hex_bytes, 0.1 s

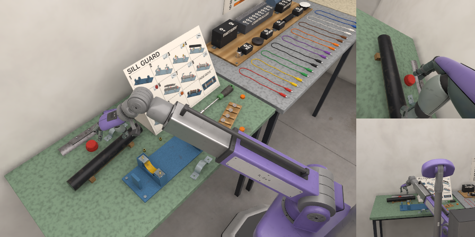R -257 811 628, -9 98 15, -99 -8 -7, 70, tips 15 5 122, 24 90 123, 6 90 123, -9 31 78, -18 32 70. Base. Camera 929, -2 75 66, 100 2 0

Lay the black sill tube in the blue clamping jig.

81C82A81D8198278CA400800800800800800800800800800800800800800800800800800800
